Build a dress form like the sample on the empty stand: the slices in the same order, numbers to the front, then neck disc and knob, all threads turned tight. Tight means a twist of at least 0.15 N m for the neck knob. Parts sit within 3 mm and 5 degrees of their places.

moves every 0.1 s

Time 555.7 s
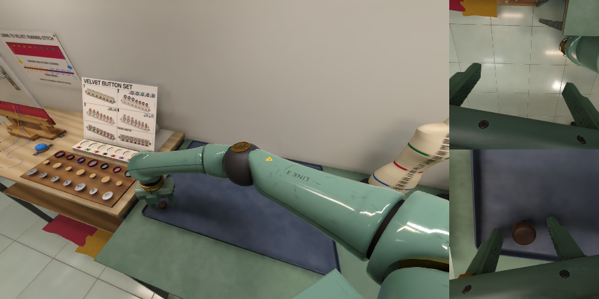C542 R445643329500600500599500510060e512567310 L368570292500600500588500453110e371533222

hold
R500499500500500500460
R500499500500500500460
R500500499500500500460
R500500499500499500472
hold
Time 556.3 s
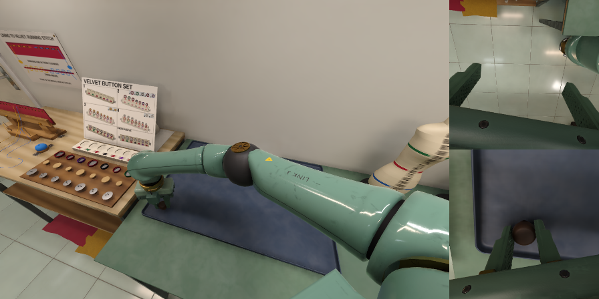C542 R445643329500600500599500510028e511567310 L368570292500600500588500453110e371533222

hold
R501493500
R501482500e504487508
R503471501
R506463503
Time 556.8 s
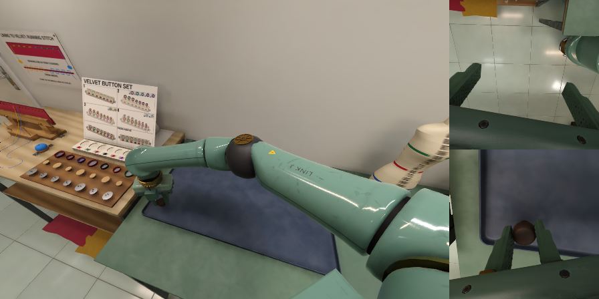C542 R446636329500600500599500511028e513562313 L368570292500600500588500453110e371533222

R515458510500497500500
R526455518500490500500
R534454523500485499500
R537454525499483499500e535473518
R537454525499483499500
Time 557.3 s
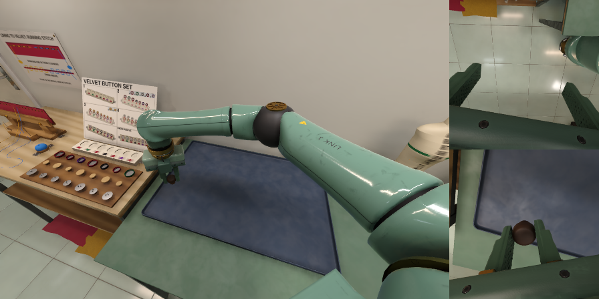C542 R459613339500600501596500529028e529549324 L368570292500600500588500453110e371533222

R536454525500483500500
R536455525500482500500
R537454525500482499500
R537454525500483499500
R536454525500483499500
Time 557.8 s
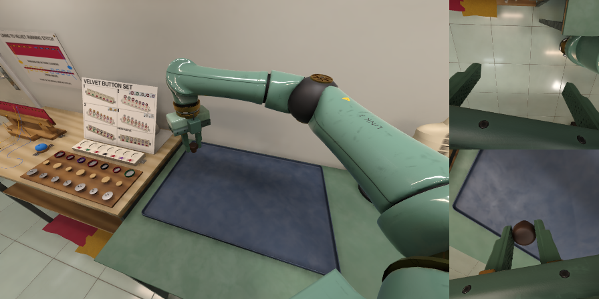C542 R478589352500600501582500558028e546538328 L368570292500600500588500453110e371533222

R536454525500483500500
R537455525500483500500
R537455526500483499500
R536454525500483499500
R536454525500483500500
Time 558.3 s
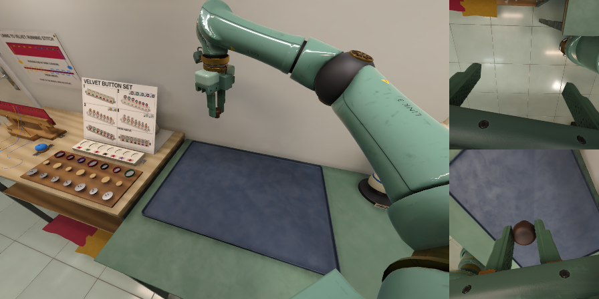C542 R495567365500600501562500578028e556528328 L368570292500600500588500453110e371533222

R536454525500483500500
R533459522500484500500
R526467517501485499500
R516479511501489499500
R507491505
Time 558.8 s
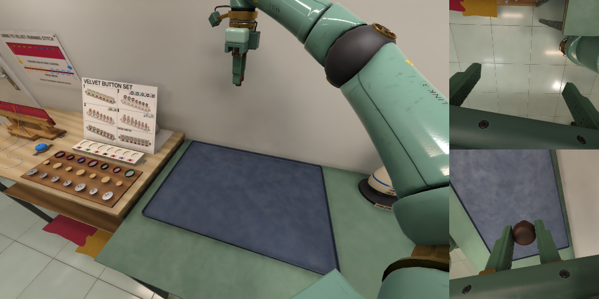C542 R512546376500600500536500593028e555519326 L368570292500600500588500453110e371533222

hold
hold
hold
B499499500
B497495498
B494489495
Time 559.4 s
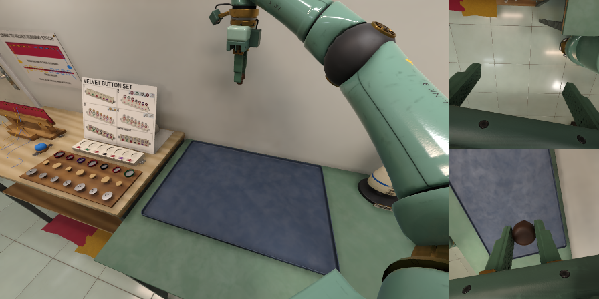C542 R512546377500600500535500594028e556519326 L368571292501600500588500453110e372533222

B491483493
B488478491
B485473488
B482469486
B480465484
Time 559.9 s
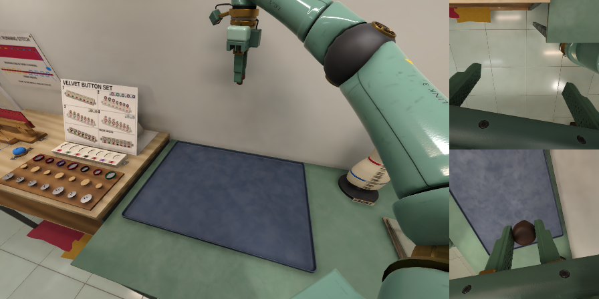C542 R512546377500600500535500594028e555519326 L368571292501600500588500453110e372533222

B477460482
B475457481
R502499499 B474455480
B473453479
B472451479
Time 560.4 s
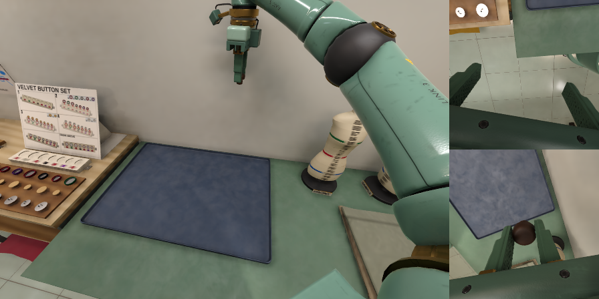C542 R512546377500600500535500594028e555519326 L368570292500600500588500453110e371533222

B472451478
B472452478
B473452479
B474453480
B475456480
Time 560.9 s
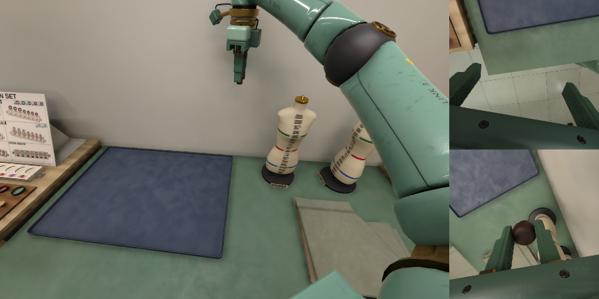C542 R512546377500600500535500594028e555519326 L368570292500600500588500453110e371533222

B476459481
B478462483
B481466485
B483471487
B486476489
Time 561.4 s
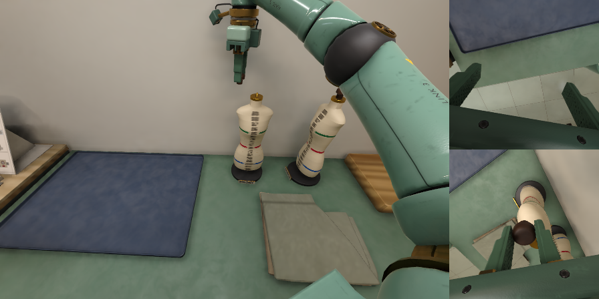C542 R512546377500600500535500594028e555519326 L368570292500600500588500453110e371533222

B489481492
B492486494
B496492496
hold
hold
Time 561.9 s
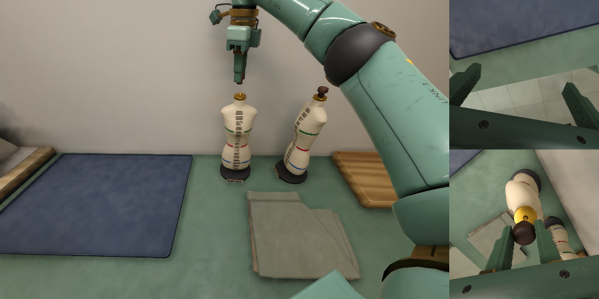C542 R512546377500600500535500594028e555519326 L368570292500600500588500453110e371533222

hold
hold
hold
hold
hold
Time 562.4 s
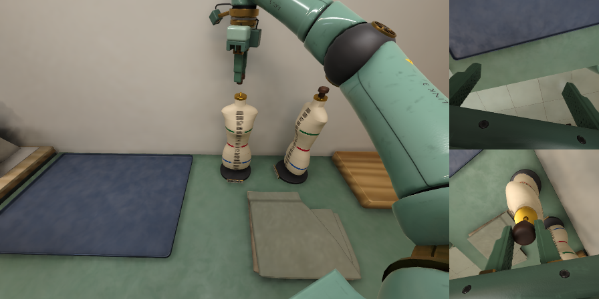C542 R512546377500600500535500594028e555519326 L368570292500600500588500453110e371533222

hold
hold
R504500496 L512499503500502502462
R506501494500501500500 L525499507501505505500
R506500495 L538498511501507507500
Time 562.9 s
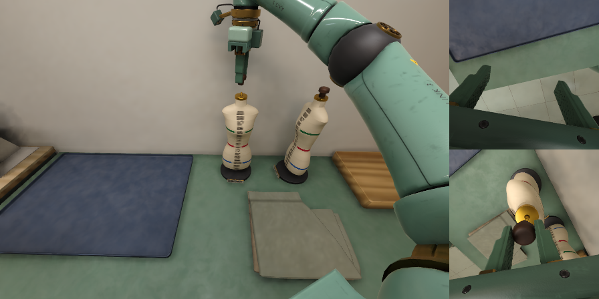C542 R514546376500600501535499594028e558519326 L373570294497600501587503450072e372533223

L545497513501508508500
L547497515502509509500
L547498515502510509500
L547497515502511509500
L548497515502512509500
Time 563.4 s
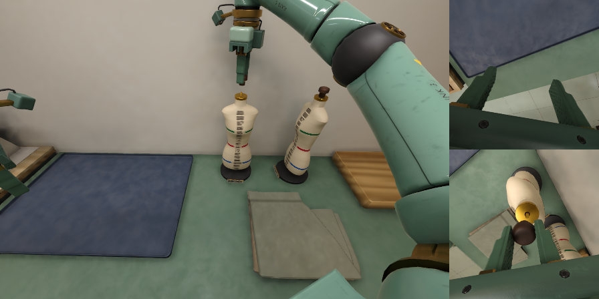C542 R514546375500600500536500593028e559519326 L398569302481598506575519437072e377528235

L548497515502512510500
L547497516502512510500
L547497517503513510500
L547497517503514511500e529494534
L547496517503515511500
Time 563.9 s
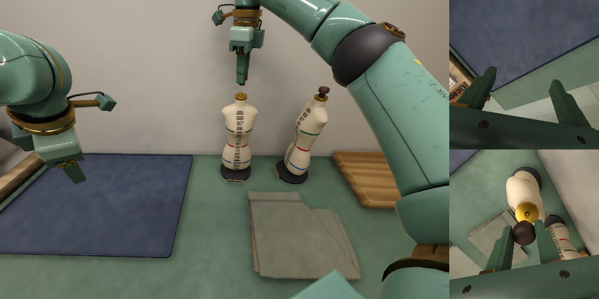C542 R514546375500600500536500593028e559519326 L423568311464592516553534422072e390523253

L548497518503516511500
L547496519504517512500
L547496519504518513500
L547496519504519513500e539503526
L548496520505520513500
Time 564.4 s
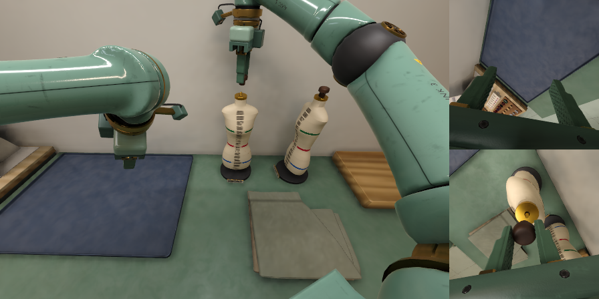C542 R514546375500600500536500593028e559519326 L448566321452580535517547414072e410520268

L547496521505521514500
L546496522505522515500
L544495522506523515500e532520515
L542495521506523515500e528527513
L539496520507523516500
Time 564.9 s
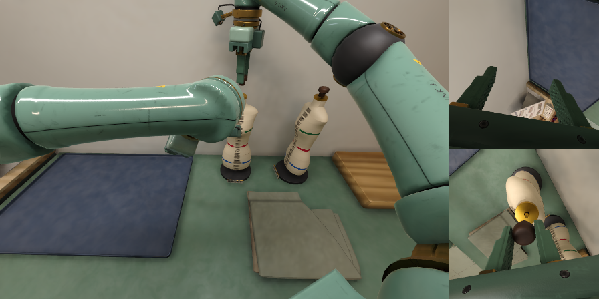C542 R514546375500600500536500593028e559519326 L473564333452563561469553421072e430528278

L537496519507523516500
L534496518507523515500
L531495518508523515500
L529495518509523516500
L527496517509523516500
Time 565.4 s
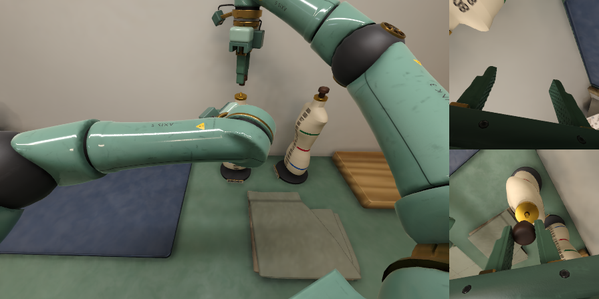C542 R514546375500600500536500593028e559519326 L489562342465543583430547446072e438539280

L525496516509522515500
L523496515510522515500
L520496515510522516500
L517496514511522516500
L515496513511521515500
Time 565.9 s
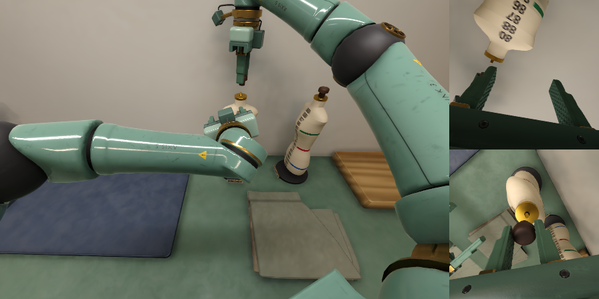C542 R514546375500600500536500593028e559519326 L503560352495518598404526491072e437534280

L513496512512521515500
L510496512513520515500
L508498513513519513500e494487497
L508505520508512508500e505496500
L507512527503505504500
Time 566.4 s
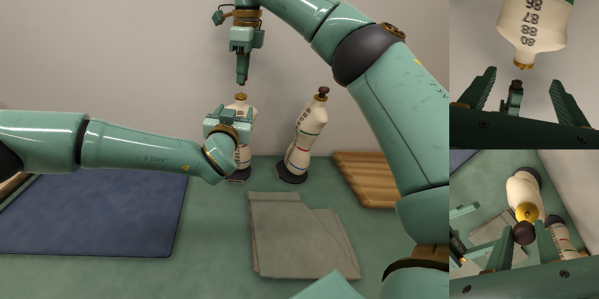C542 R514546375500600500536500593028e559519326 L510560359525500597403501525072e437529279

L504510519
hold
L497499500
hold
hold
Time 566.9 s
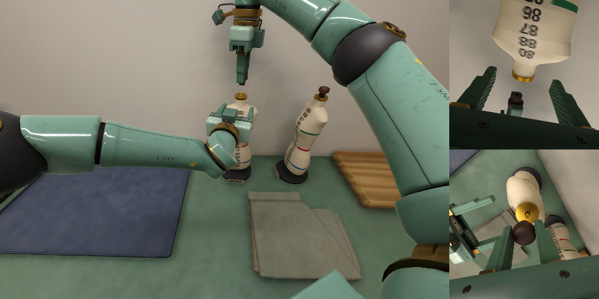C542 R514546375500600500536500593028e559519326 L511562364526500597403500526072e439531280

R500500500
L501499508
L504499522e510512502
L508499530e515520503
L508500529500500499500e516521502
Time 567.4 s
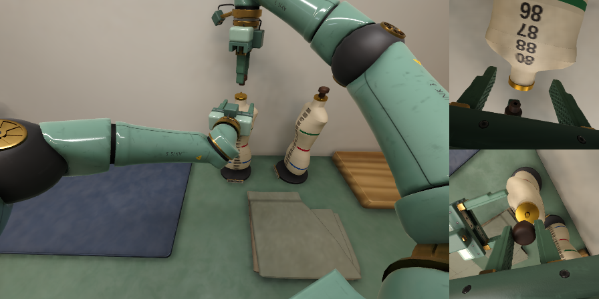C542 R514546375500600500536500593028e558519326 L513562372526500597403500526072e443535280

L507501523e516518501
L505501517500500500500e514514500
L503503510e509512500
L502505504e504511500
L500508501e501511500
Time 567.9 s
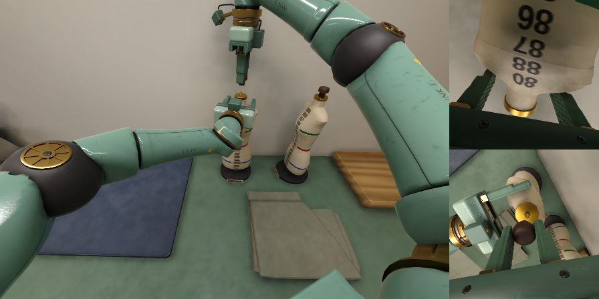C542 R514546375500600500536500593028e558519326 L515564381526500597403500526072e449543281

L500512500
L500514499
L500514500
hold
hold
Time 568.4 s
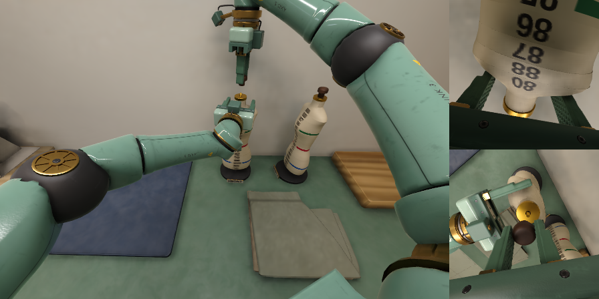C542 R514546375500600501536499593028e558520327 L515564382525497597403501525072e450546281

hold
R500510506
R500519509
R500519508
R500513504
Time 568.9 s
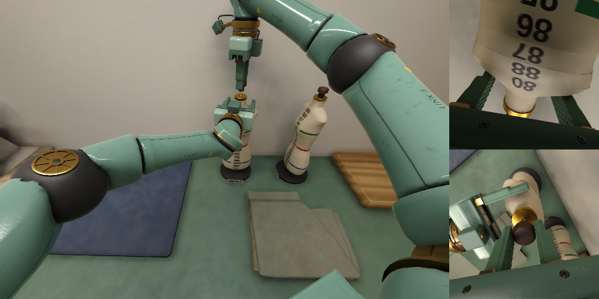C542 R514551377500600500536500593028e558523328 L515564381525497597403501525072e450546281

R500510502
R501507502
R500505503
hold
hold
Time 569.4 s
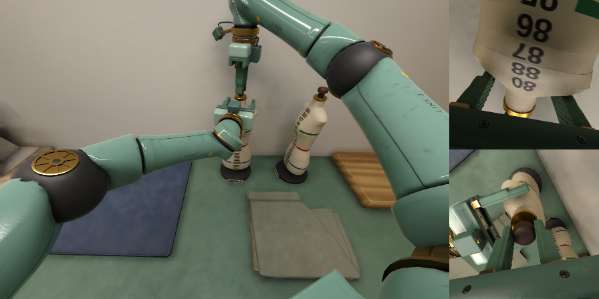C542 R514554377500600500536500593028e559525328 L515564382525497597403501525072e450546282

hold
R500502502499522500500
R500502502499545500500
R500502502499554500500
R500501503499554500500
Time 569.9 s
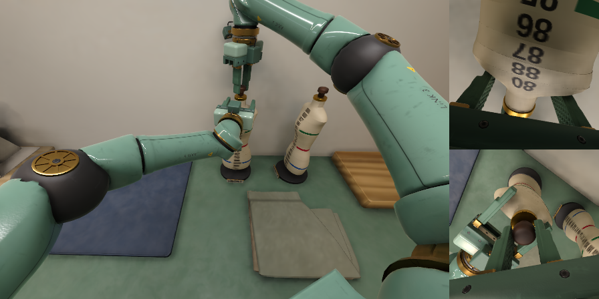C542 R514554377500600501578499563028e560522328 L515564382525497597403501525072e450546282

R500501503499554500500
R500501502499553500500
R500501502499553500500
R499501502499554500500
R499501503499554500500e499486494
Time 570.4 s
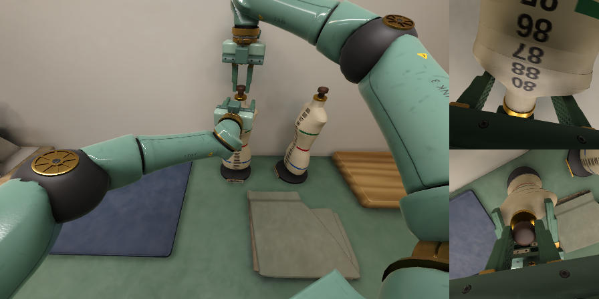C542 R514554377500600500595500468028e561517326 L515564382525497597403501525073e449546281

R499501502499554500500
R500501502499554500500
R500501503499554500500
R499501503499554500500e499497498
R499501502499553500500e499502502
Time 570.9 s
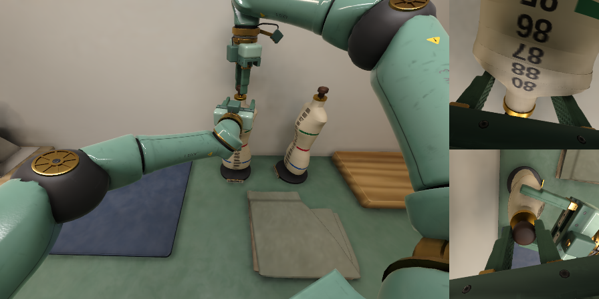C542 R514554377500600500534500406028e560511324 L515564382525497597403502525073e450546281

R499501502499553500500
R500501502499554500500e499501501
R499501502498554500500e498503501
R499501503498554501500e499503501
R499501503499554501500
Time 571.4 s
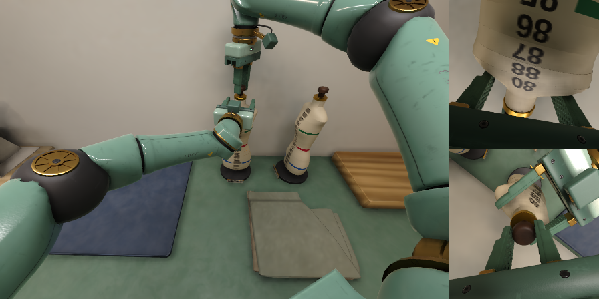C542 R514554377501600500431501427028e560512324 L515564382525497597403502525073e450546281

R500501502499554501500e500500501
R500501503499554501500e501504502
R499501503499554501500
R500501503499554501500e500499500
R499501503499554501500e501502500
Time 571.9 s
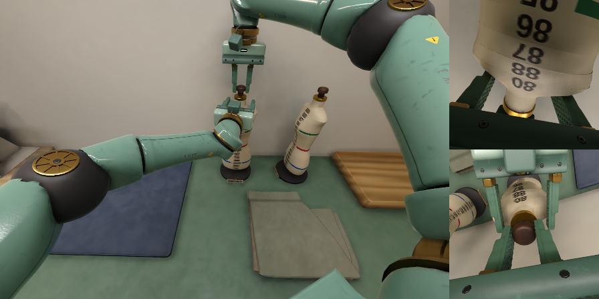C542 R514555377500600500402501519028e560511324 L515564382525497597403501525073e450546282

R500501504500554501500e502502501
R500501503500550500500e502501500
R500501503500531500500
R500501503500511500500
hold
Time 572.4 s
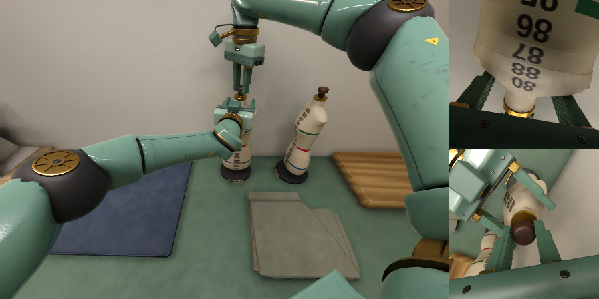C542 R514555377500600500436500577028e560512324 L515564382525497597403501525073e450546281

hold
R500501503500478500511
R500501503501456500500
R500501503501447500500
R501502502500446500500
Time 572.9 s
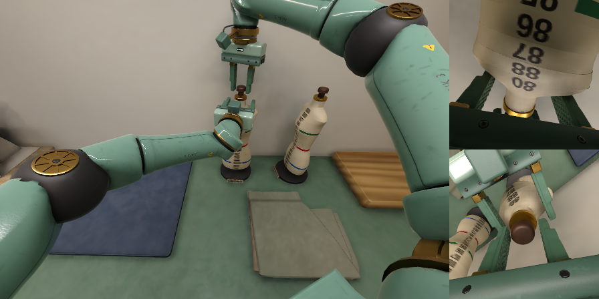C542 R514554377500600501411500545039e561515325 L515564381525497597403501525073e450546281

R501502502500446500500
R501502502500447500500
R500501502500447500500
R500501502500447500500
R500502502500447500500
